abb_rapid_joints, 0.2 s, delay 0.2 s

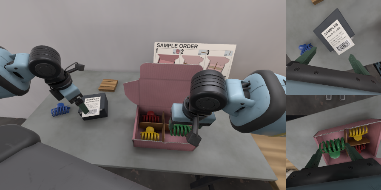R joints 110 23 -85 115 81 -93 -103, 421 -44 958, 12 2 -99, -25 97 -1, 75. L joints 98 82 -71 128 83 -92 24, 388 389 964, 11 6 -99, -36 -93 -9, 105. Torso joints 428. Base. Head 19 46. Camera 178 26 1339, 66 23 -72, 32 -95 0
T_ROB_R: MoveAbsJ [110.3,23.1,-85.4,115.1,80.8,-93.4,-102.9], vmax, fine, tool0;
T_ROB_R: g_MoveTo 75.4;
T_ROB_L: MoveAbsJ [98.4,81.9,-71.4,128.3,83.4,-91.8,24.5], vmax, fine, tool0;
T_ROB_L: g_MoveTo 105.5;
Set_torso [428.5];
Set_base [0.0,0.0,0.0];
Set_head [18.8,45.9];

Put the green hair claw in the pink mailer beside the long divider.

T_ROB_R: MoveAbsJ [110.3,23.1,-85.4,115.1,80.9,-93.4,-103.0], vmax, fine, tool0;
T_ROB_R: g_MoveTo 72.0;
T_ROB_L: MoveAbsJ [95.3,91.3,-69.8,119.4,84.4,-87.5,46.7], vmax, fine, tool0;
